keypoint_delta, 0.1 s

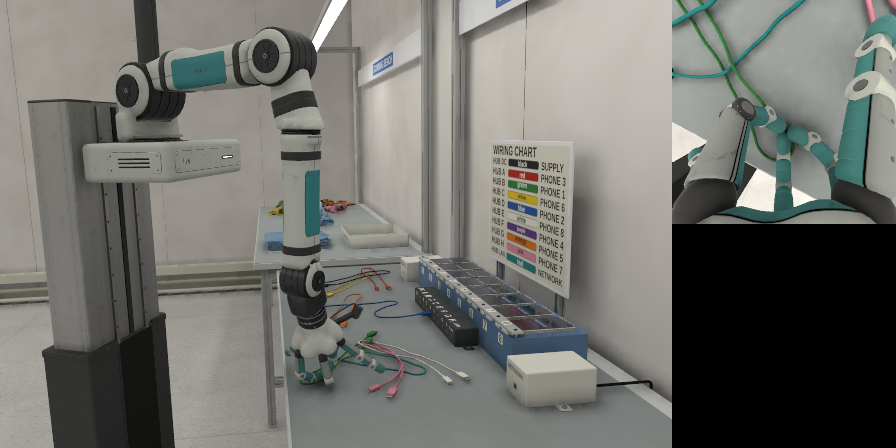R -32 506 1136, 16 93 33, -42 36 -83, 6, tips 0 -10 133, 109 -35 132, 7 9 133, -7 9 133, -111 -36 131. Base. Camera 1366, 0 16 99, 100 3 0

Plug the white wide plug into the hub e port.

R502504502498502496503497506t500500500i503499496m492499497r508500497l499499499 B500500500
